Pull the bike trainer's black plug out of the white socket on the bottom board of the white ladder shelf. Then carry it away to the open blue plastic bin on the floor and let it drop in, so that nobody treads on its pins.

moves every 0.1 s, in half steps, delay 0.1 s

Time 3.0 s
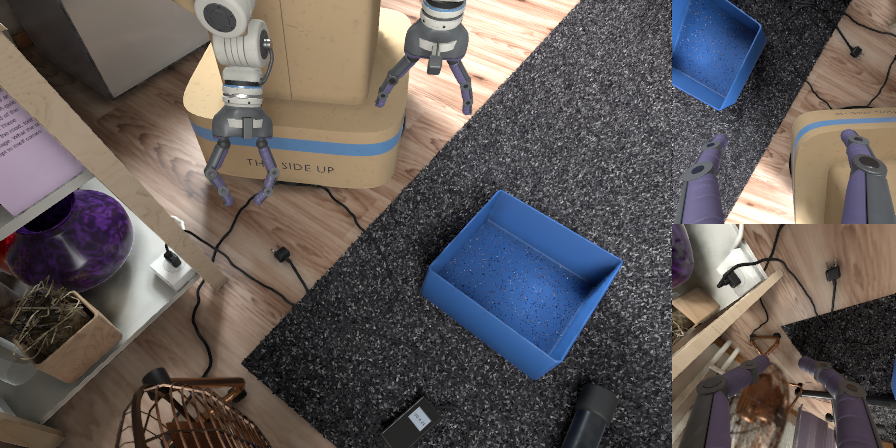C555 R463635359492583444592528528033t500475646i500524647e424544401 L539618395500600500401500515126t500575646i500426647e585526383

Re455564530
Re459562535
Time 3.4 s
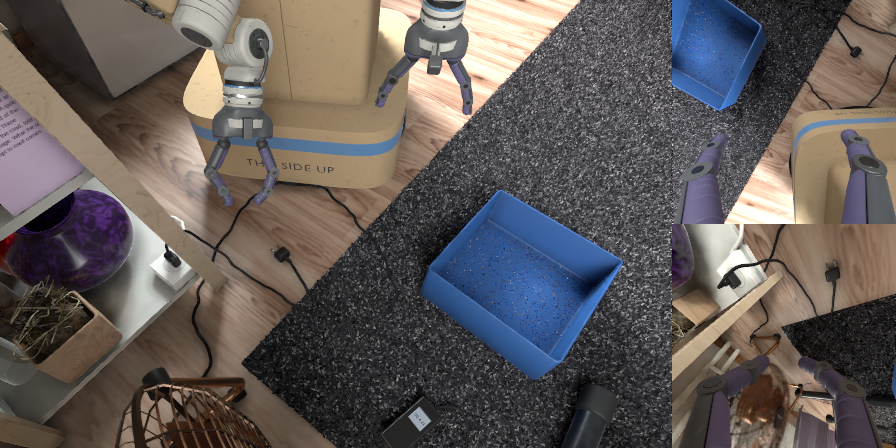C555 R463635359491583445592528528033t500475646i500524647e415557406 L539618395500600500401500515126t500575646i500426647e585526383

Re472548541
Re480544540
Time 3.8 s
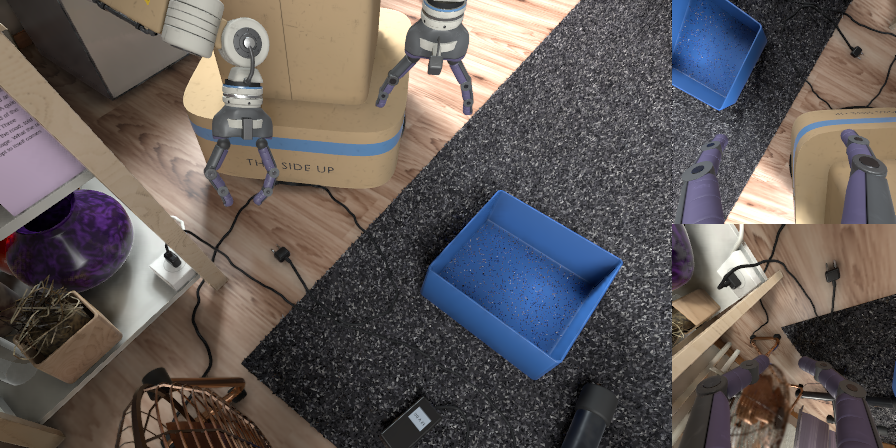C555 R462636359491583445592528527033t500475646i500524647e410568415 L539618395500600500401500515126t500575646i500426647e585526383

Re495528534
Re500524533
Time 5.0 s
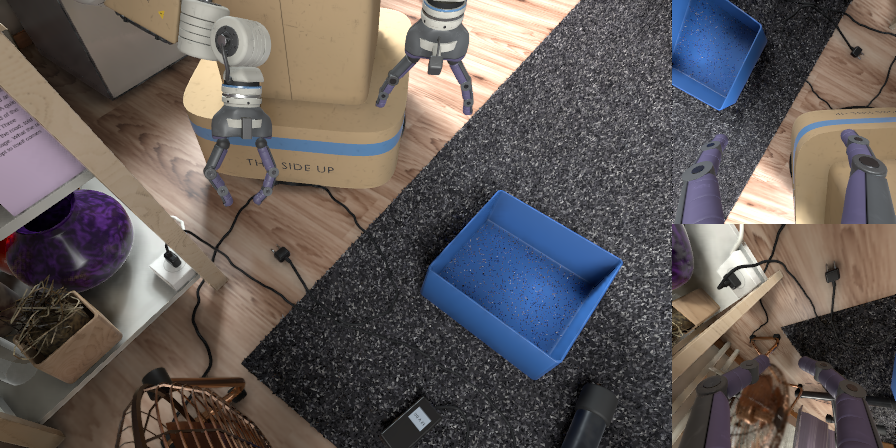C555 R461636360491583445592528527033t500475646i500524647e408577426 L539618395500600500401500515126t500575646i500426647e585526383

R427508517502508490500
R414512518501512489500
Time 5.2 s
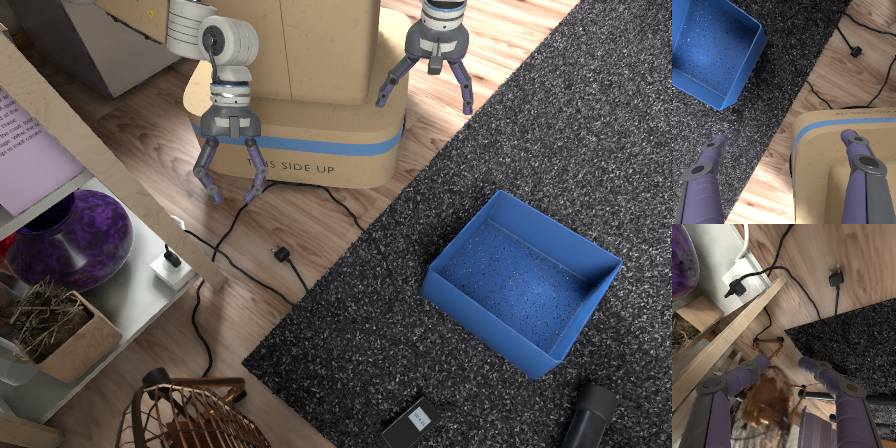C555 R456636361492583445593525526033t500475646i500524647e403578428 L539618395500600500401500515126t500575646i500426647e585526383

R408514518502514487500
R405516511502516485500
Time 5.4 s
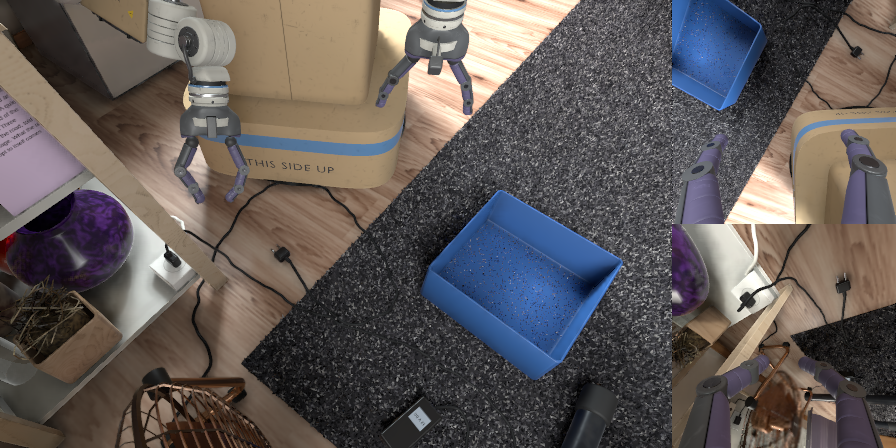C555 R447638363494584446595521522033t500475646i500524647e396579433 L539618395500600500401500515126t500575646i500426647e585526383

R404518504502518482500
R415518493504518480500
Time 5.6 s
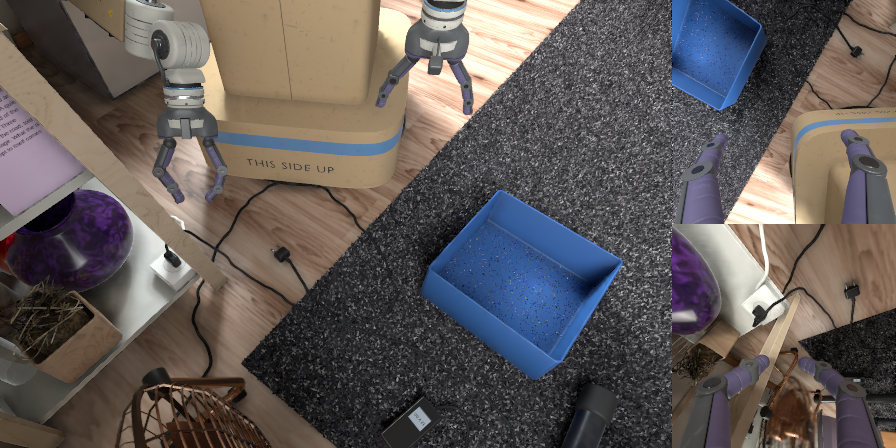C555 R437640364495585447597516517033t500475646i500524647e390581440 L539618395500600500401500515126t500575646i500426647e585526383

R433518482502518482500
R454516476502516485500
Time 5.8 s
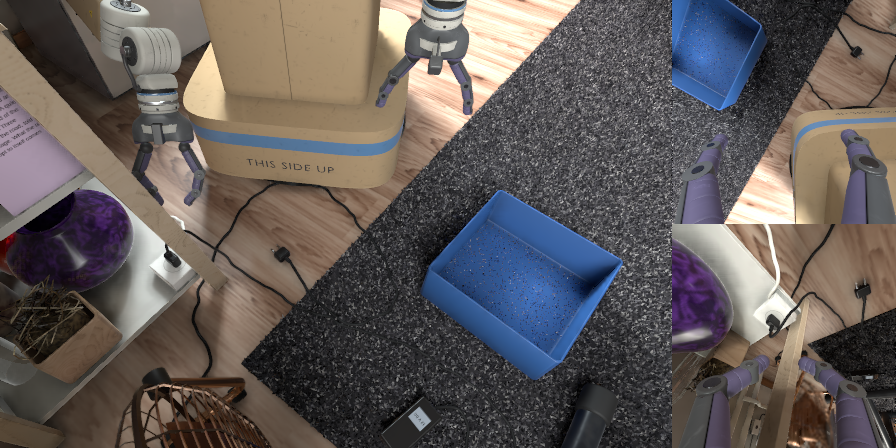C555 R428642364498586449599509511033t500475646i500524647e387582446 L539618395500600500401500515126t500575646i500426647e585526383

R473512476502512490500
R488504484500506494500
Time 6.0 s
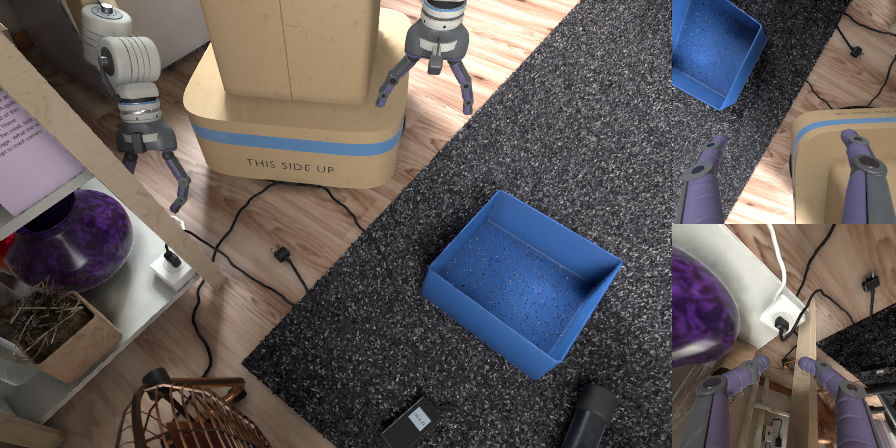C555 R423644361500586450600502505033t500475646i500524647e388583448 L539618395500600500401500515126t500575646i500426647e585526383

R495498491
hold
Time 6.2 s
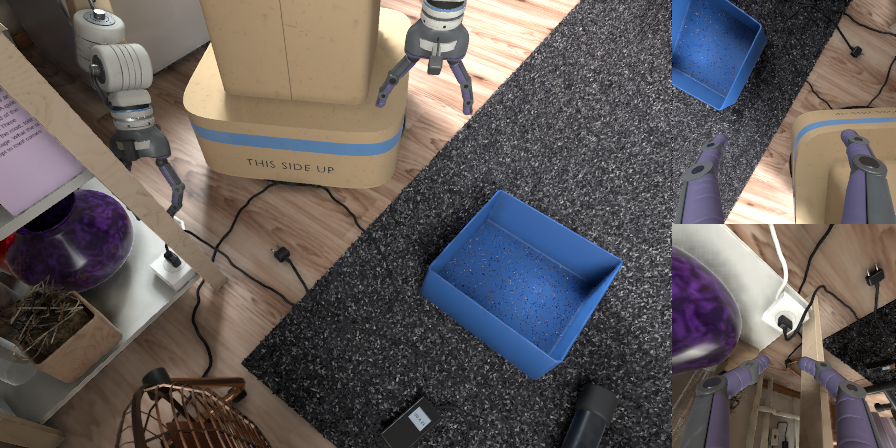C555 R422645359501587450600500502033t500475646i500524647e389583447 L539618395500600500401500515126t500575646i500426647e585526383

hold
hold
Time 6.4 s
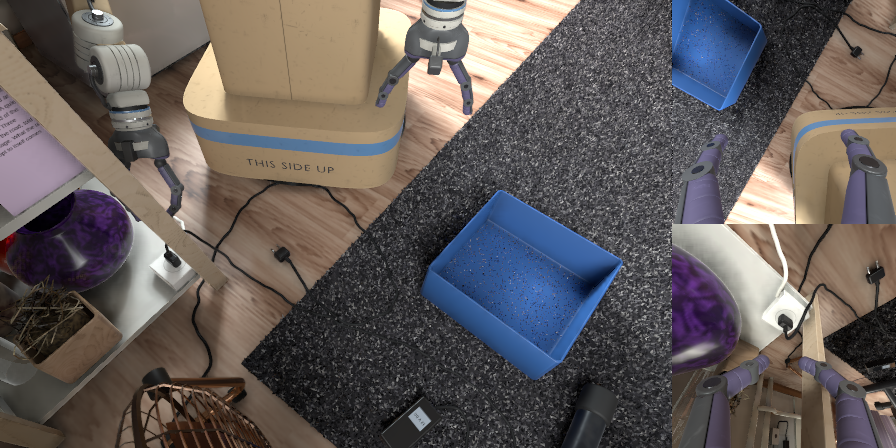C555 R421645359501587450600500502033t500475646i500524647e389583447 L539618395500600500401500515126t500575646i500426647e585526383

hold
hold
R501496499
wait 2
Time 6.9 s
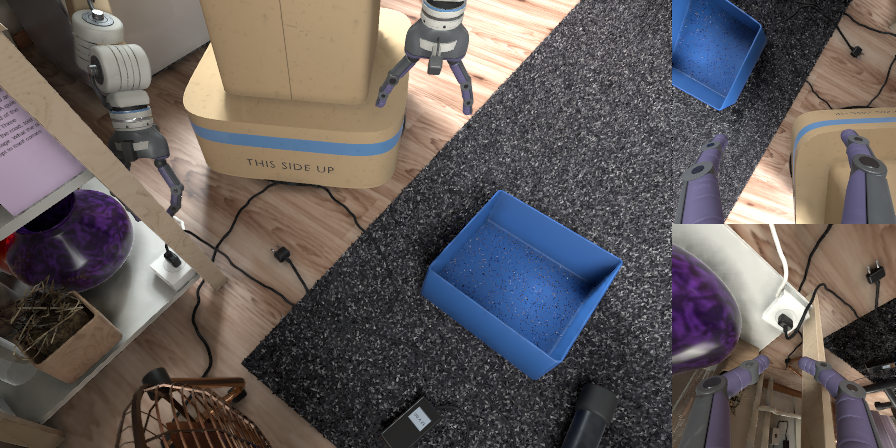C555 R421645359501586450600500502033t500475646i500524647e389583447 L539618395500600500401500515126t500575646i500426647e585526383

hold
R502510490492502500500
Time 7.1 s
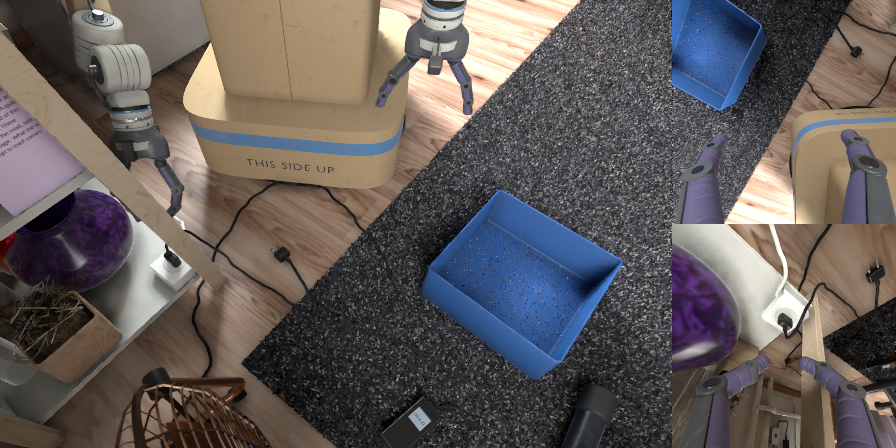C555 R422645359501587450600500502033t500475646i500524647e389583447 L539618395500600500401500515126t500575646i500426647e585526383

R505522482482502500500
R502536482473502500500
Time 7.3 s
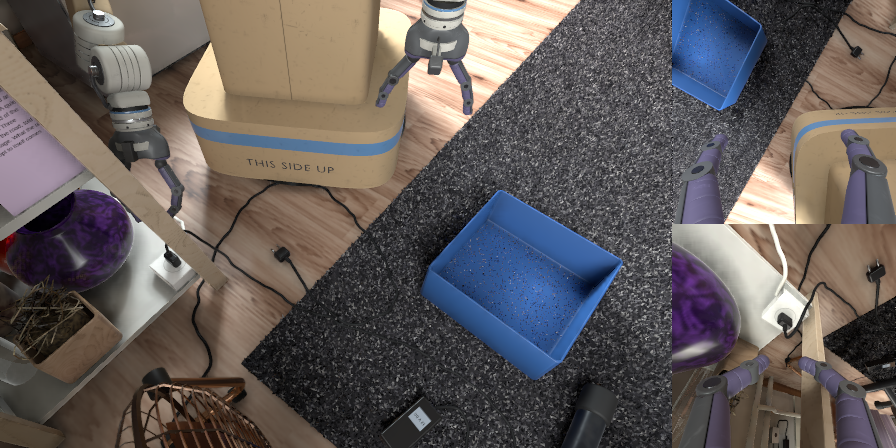C555 R422646358501586448600500502033t500475646i500524647e389583447 L539618395500600500401500515126t500575646i500426647e585526383

R501544486472502499500
R499550493477502499500
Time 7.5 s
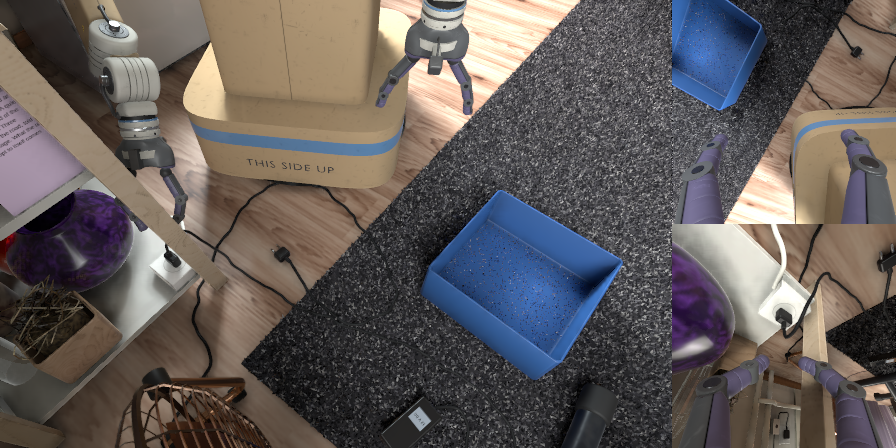C555 R422649356501581441600500501033t500475646i500524647e388583446 L539618395500600500401500515126t500575646i500426647e585526383

R500552497484500501500
R501546499
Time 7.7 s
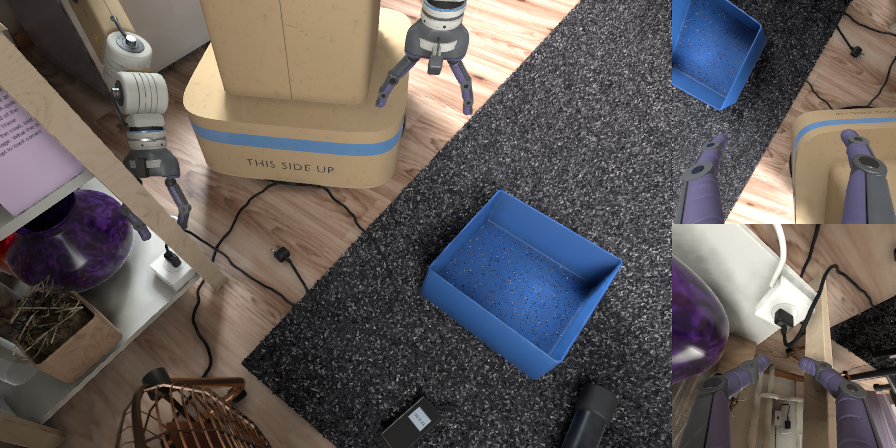C555 R422655354500576435600500500033t500475646i500524647e390583446 L539618395500600500401500515126t500575646i500426647e585526383

R500538500
R500524500
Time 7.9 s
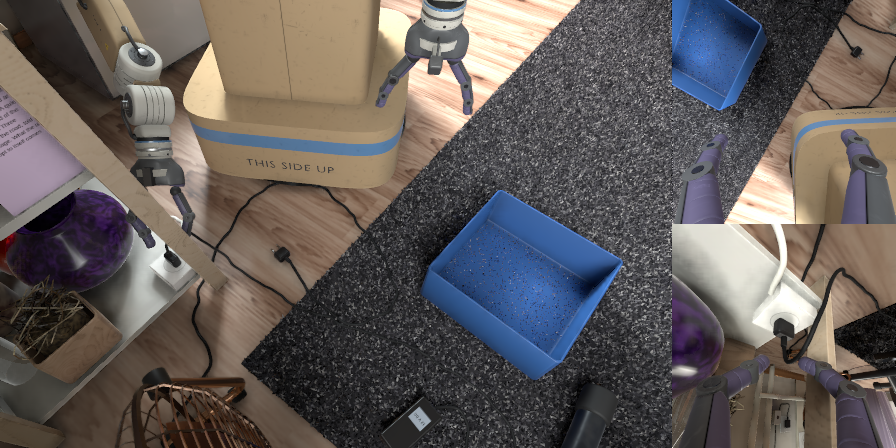C555 R422660354500574432600500501033t500475646i500524647e393584445 L539618395500600500401500515126t500575646i500426647e585526383

R500516503
R500508503
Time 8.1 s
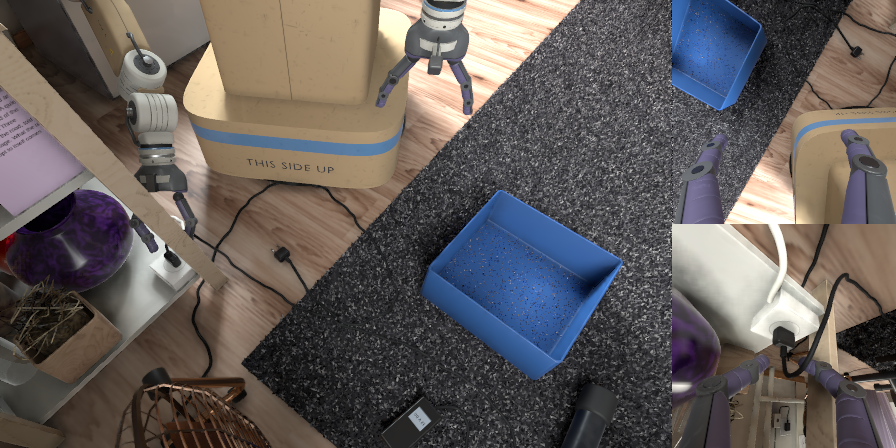C555 R422663354500573432600500501033t500475646i500524647e395584444 L539618395500600500401500515126t500575646i500426647e585526383

hold
hold
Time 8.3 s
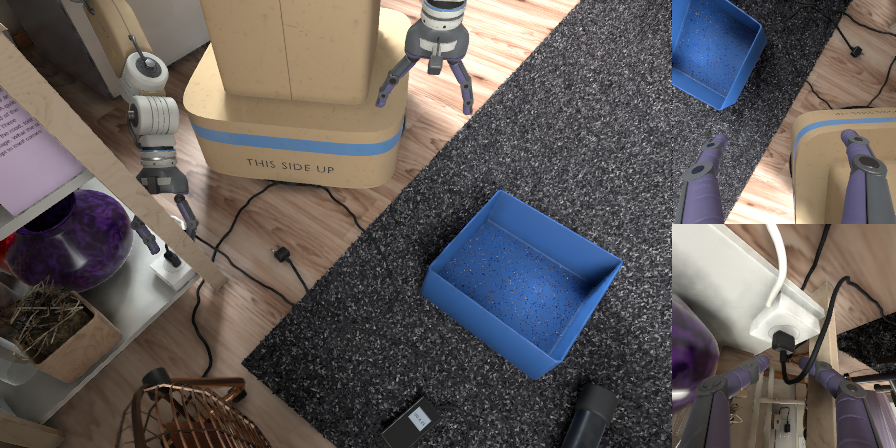C555 R422665354500573432600500501033t500475646i500524647e396584444 L539618395500600500401500515126t500575646i500426647e585526383

hold
R501500499
R500502497
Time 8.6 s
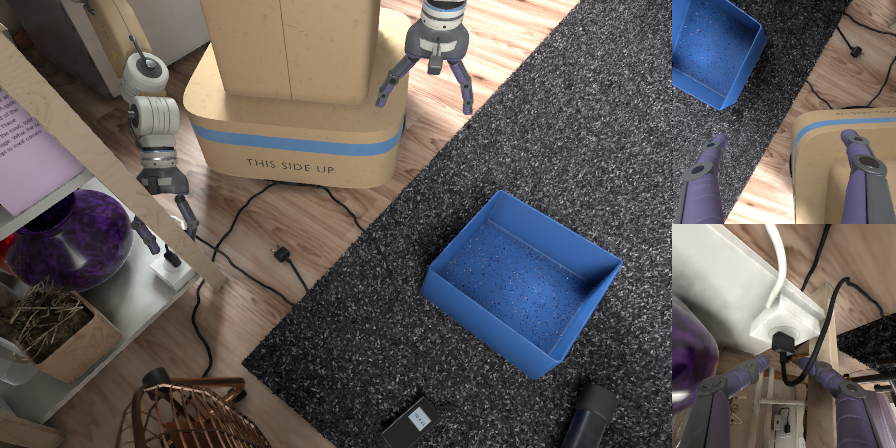C555 R422665354500574432600500501033t500475646i500524647e396584444 L539618395500600500401500515126t500575646i500426647e585526383

hold
hold
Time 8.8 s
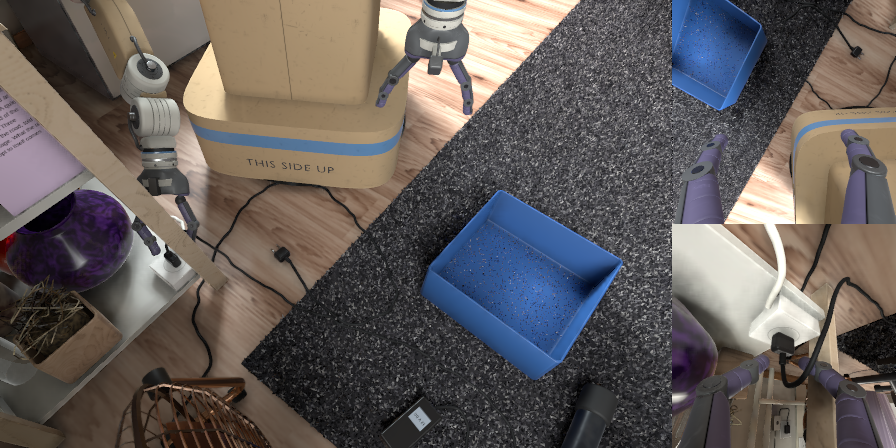C555 R422665354500574432600500501033t500475646i500524647e397584444 L539618395500600500401500515126t500575646i500426647e585526383

hold
Rt500505500i500495500
hold
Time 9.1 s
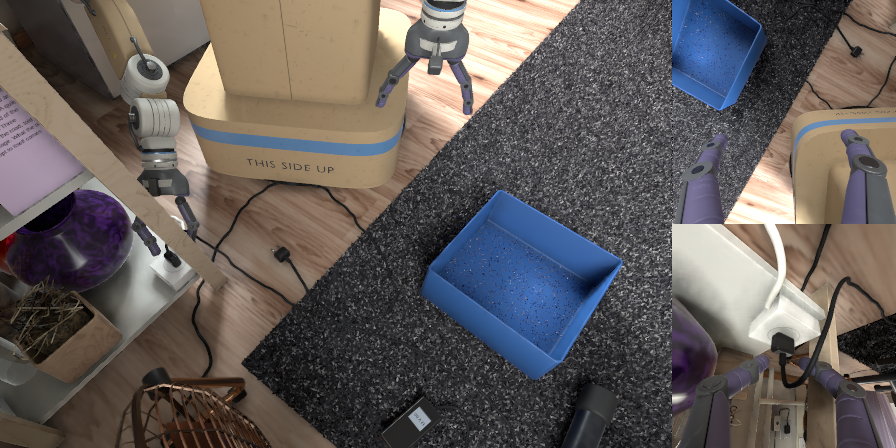C555 R422665354500574432600500501033t500475646i500524647e397584444 L539618395500600500401500515126t500575646i500426647e585526383

Rt500505500i500495500
Rt500505500i500495500
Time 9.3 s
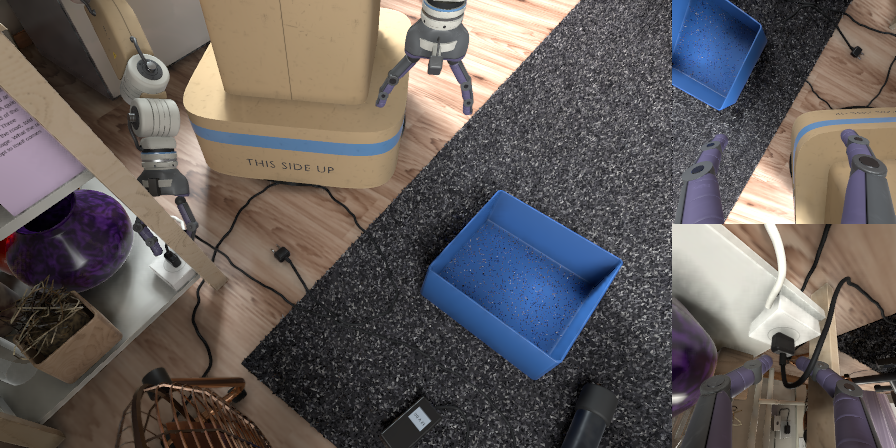C555 R422665354500574432600500501025t500479646i500521647e397584444 L539618395500600500401500515126t500575646i500426647e585526383

Rt500505500i500495500
Rt500505500i500495500
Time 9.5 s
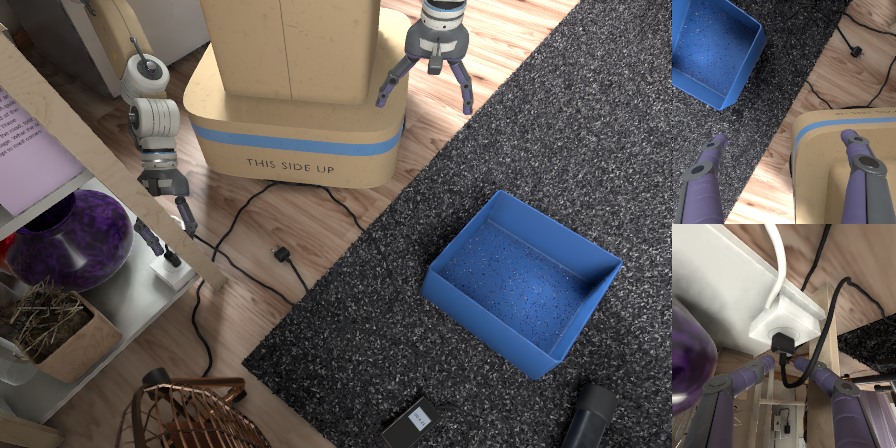C555 R422665354500574432600500501019t500482646i500518647e397584444 L539618395500600500401500515126t500575646i500426647e585526383

Rt500505500i500495500
Rt500505500i500495500
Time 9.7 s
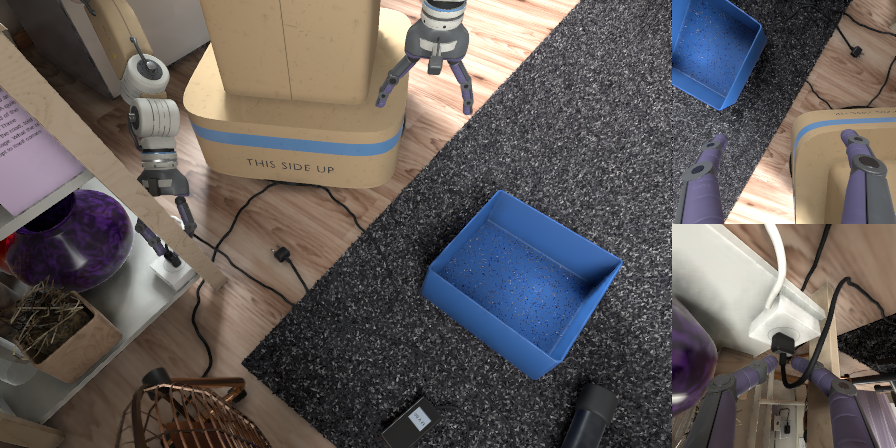C555 R422665354500574432600500501013t500485646i500515647e397584444 L539618395500600500401500515126t500575646i500426647e585526383

Rt500505500i500495500
Rt500499500i500495500
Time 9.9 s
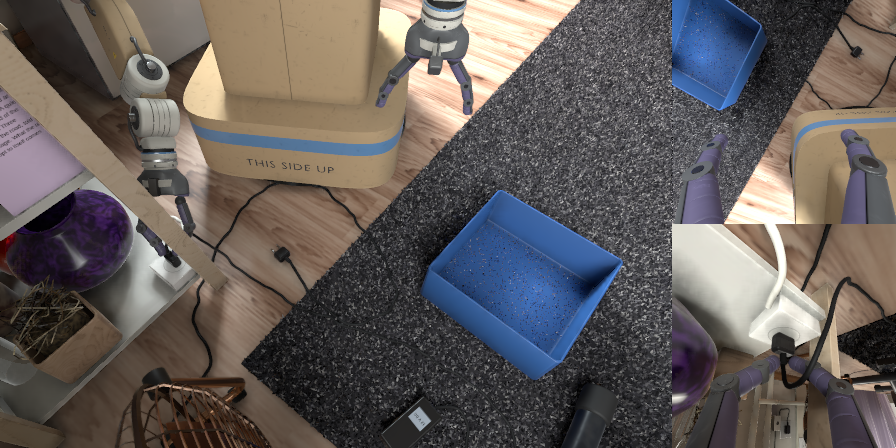C555 R422665354500574432600500500008t500488646i500512647e397584444 L539618395500600500401500515126t500575646i500426647e585526383

Rt500499500i500495500
Rt500502499i500498499
Rt500516494i500481490
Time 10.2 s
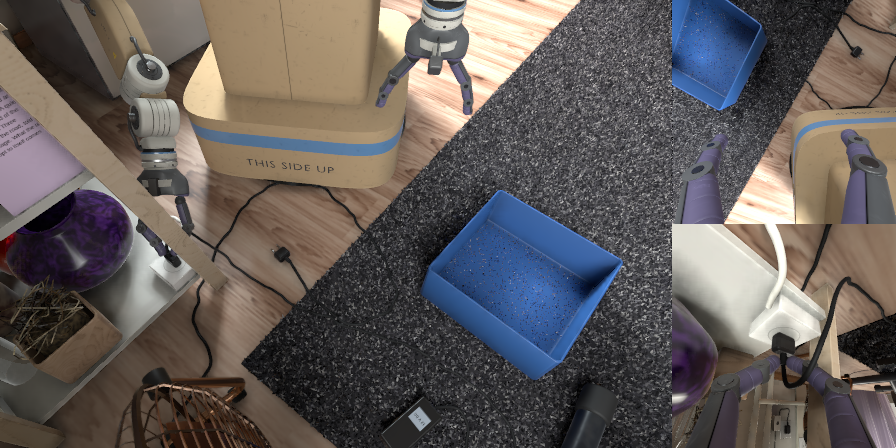C555 R422665354500574432600500501006t500487646i500510647e397584444 L539618395500600500401500515126t500575646i500426647e585526383

Rt500523488i500471481
Rt500522488i500471482
Rt500522488i500470482
hold
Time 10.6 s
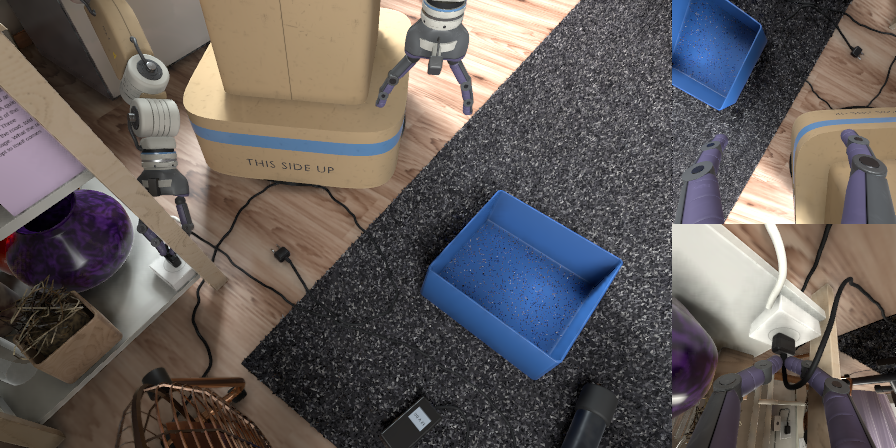C555 R422665354500574432600500501001t500491645i500508646e397584444 L539618395500600500401500515126t500575646i500426647e585526383

hold
R500490500
R500486500
R501480499t500523487i500468480
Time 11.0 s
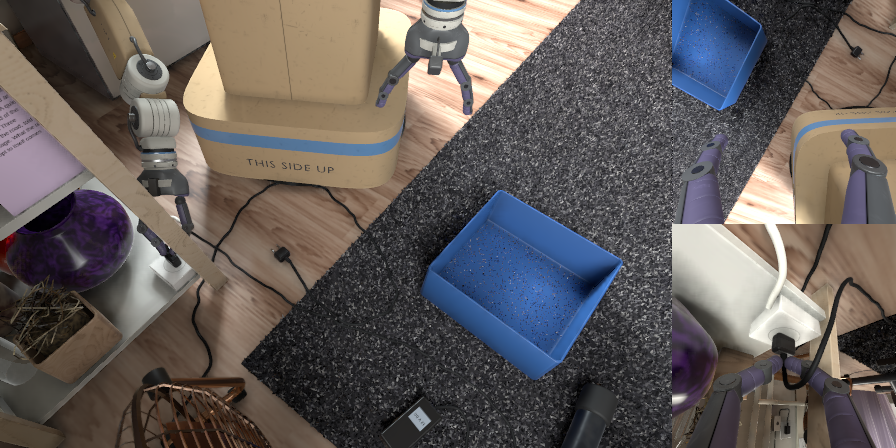C555 R422665354500574433600500501001t500491645i500508646e396584444 L539618395500600500401500515126t500575646i500426647e585526383

R501474499t500526485i500464475
R501468499t500529482i500460470
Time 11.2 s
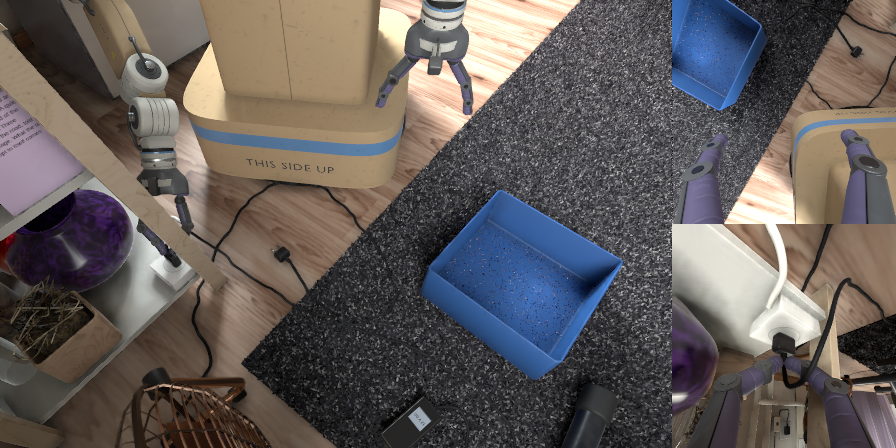C555 R422665354500574433600500501001t500491645i500508646e396584444 L539618395500600500401500515126t500575646i500426647e585526383

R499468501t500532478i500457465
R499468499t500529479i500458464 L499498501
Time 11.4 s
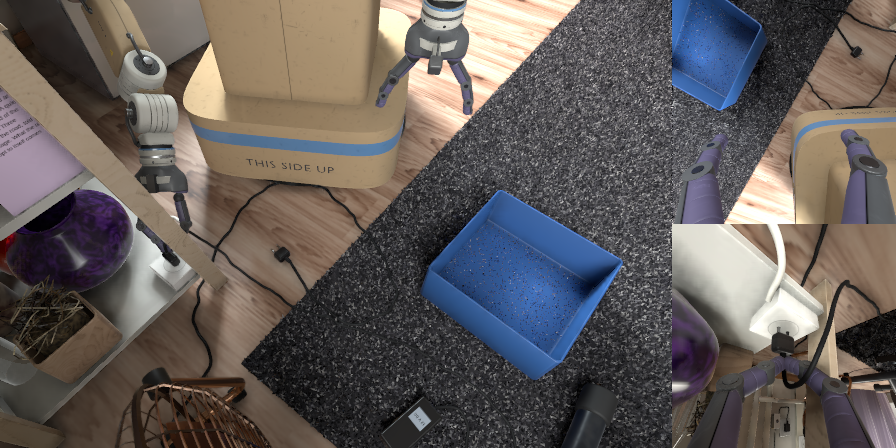C555 R423662354500574433600500501000t500495644i500505645e395584445 L539618395500600500401500515126t500575646i500426647e585526383

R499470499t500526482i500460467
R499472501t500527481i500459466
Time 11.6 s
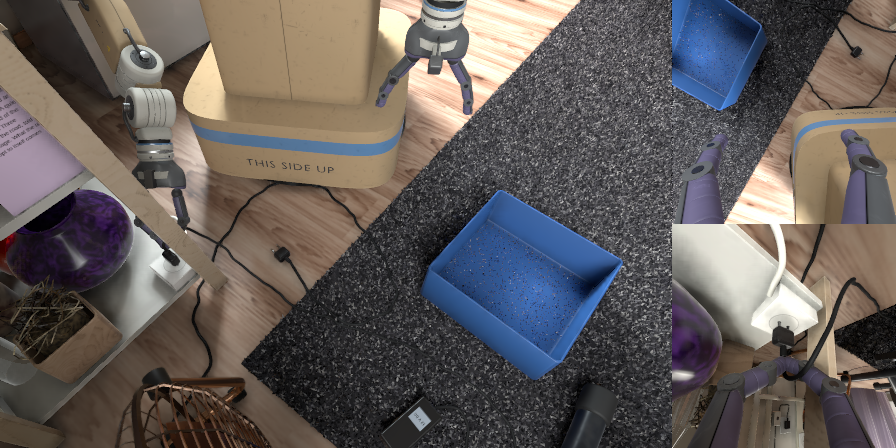C555 R423659354500574432600500500000t500497643i500504644e393584445 L539618395500600500401500515126t500575646i500426647e585526383

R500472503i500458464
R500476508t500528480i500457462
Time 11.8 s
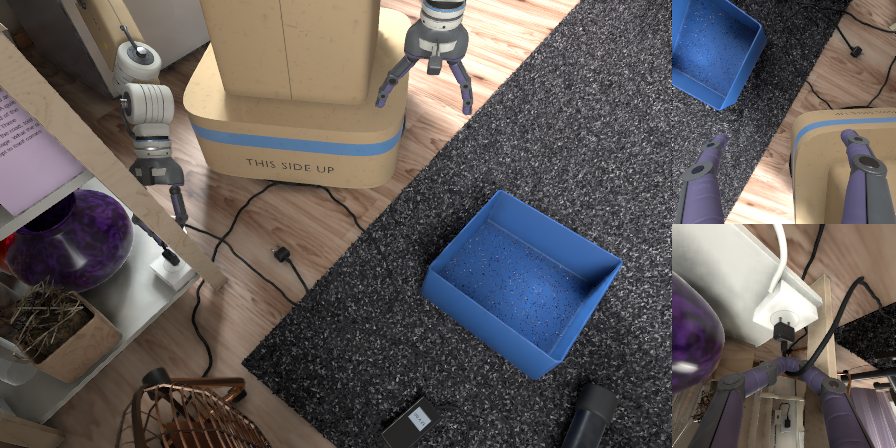C555 R422657353500574432600500500000t500497643i500505645e392584446 L539618395500600500401500515126t500575646i500426647e585526383

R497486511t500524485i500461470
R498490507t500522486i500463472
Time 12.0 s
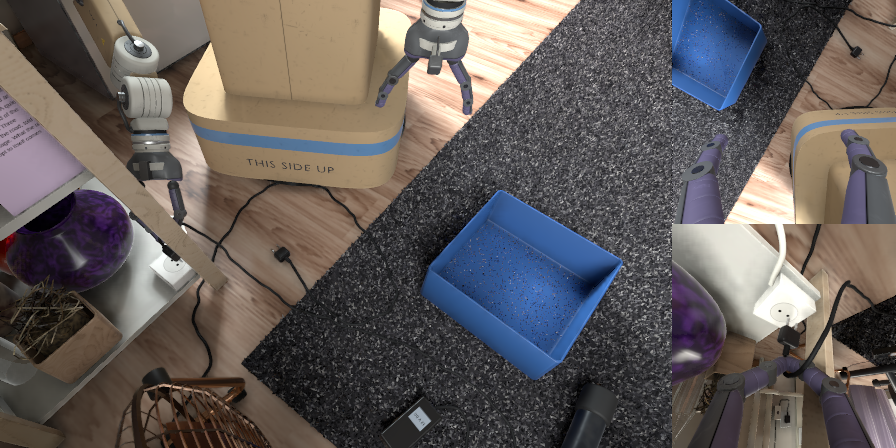C555 R422655354500573432600500500000t500497643i500506645e390584447 L539618395500600500401500515126t500575646i500426647e585526383

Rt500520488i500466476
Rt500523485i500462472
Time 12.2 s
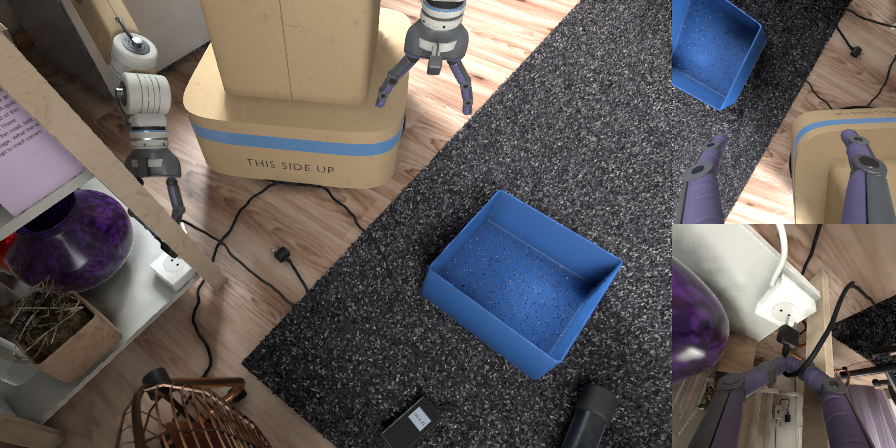C555 R422654355500573432600500500000t500497643i500506646e389583448 L539618395500600500401500515126t500575646i500426647e585527383

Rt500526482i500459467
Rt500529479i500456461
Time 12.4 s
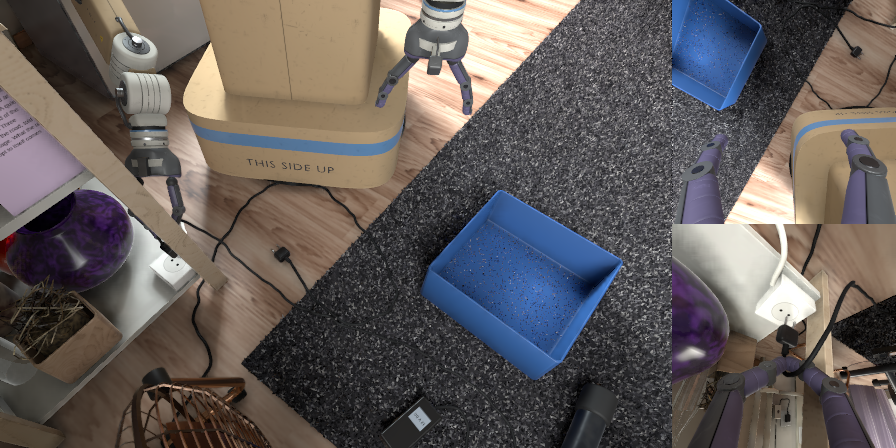C555 R422654355500574432600500500000t500496643i500506646e389584448 L539618395500600500401500515126t500575646i500426647e585527383

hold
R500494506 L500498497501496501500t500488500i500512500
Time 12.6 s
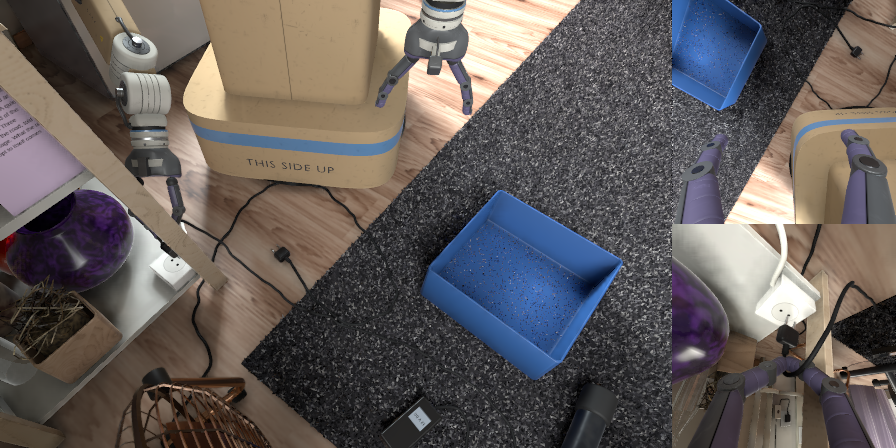C555 R422654355500574432600500500000t500497643i500506646e389584448 L539618395500600500401500515126t500575646i500426647e585527383

R499492514 L499502490503490503500
R502490523499496499500 L495506483505482506500t500489500i500511500
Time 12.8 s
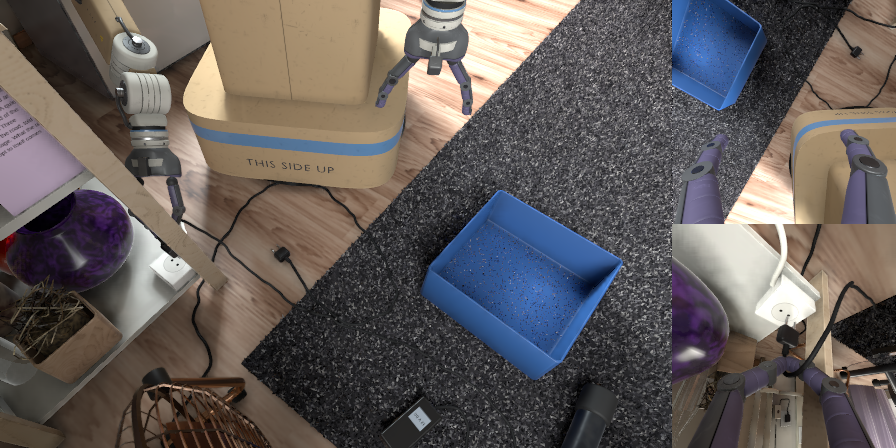C555 R422653355500574432600500500000t500497643i500506646e389584448 L539618395499600501401499514126t500572647i500429647e586526383

R503490527499490499500 L491508475509476510500t500493499i500510499
R504488529499486496500 L490510471509472513500t500494500i500511500
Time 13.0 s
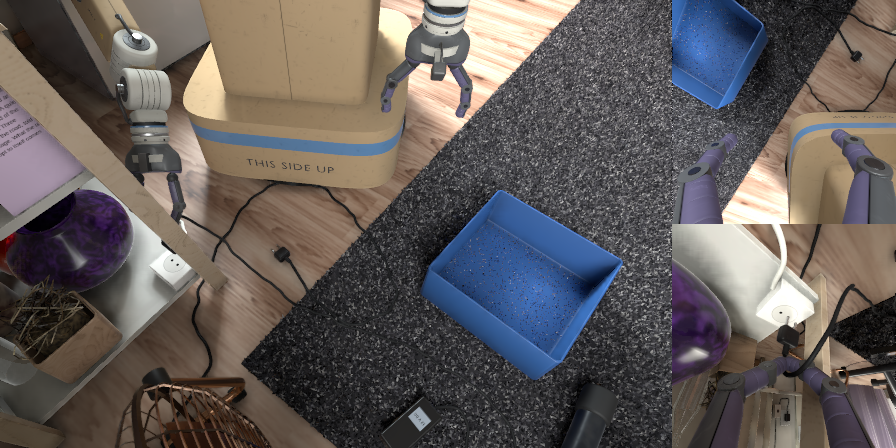C555 R422653357501573432600500501000t500497643i500506646e388584450 L539619393498600502400497509108t500562646i500438647e587527384

R504488529499482496500 L487512471509470513500t500495500i500511500
R509486527499480496500 L485512471511468515500t500494500i500512500
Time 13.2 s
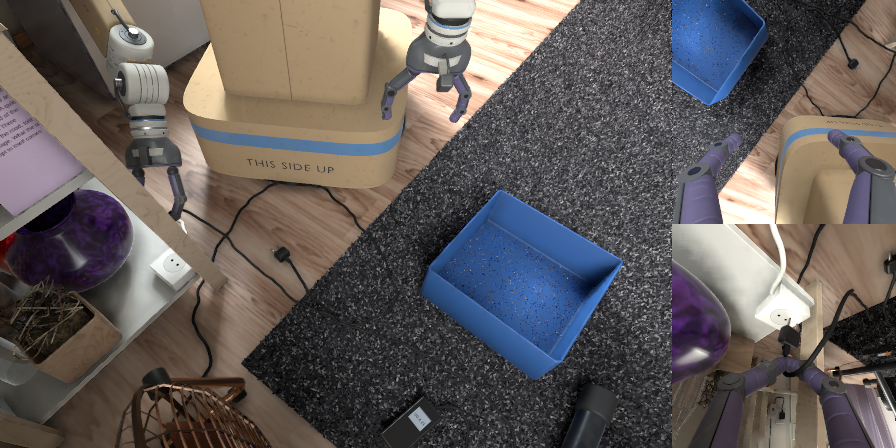C555 R423652360505573432600499506000t500497643i500506646e385583452 L538621390493600506400493499097t500558646i500445647e590527386

R511486527499480496500 L483512472512468513500t500493500i500512500
R514486525499480496500 L480512472512468513500t500492500i500512500
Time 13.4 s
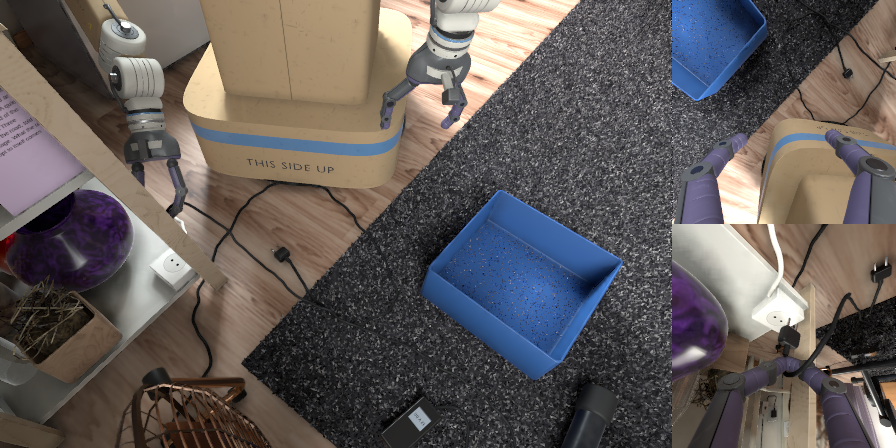C555 R424651363511573432599498513000t500497643i500506646e381582454 L536622387487599509402488487087t500555646i500451647e592528388

R516486523499480496500 L477512475512466513500t500492500i500512500
R519486521499480496500 L476512479511466515500t500492500i500512500
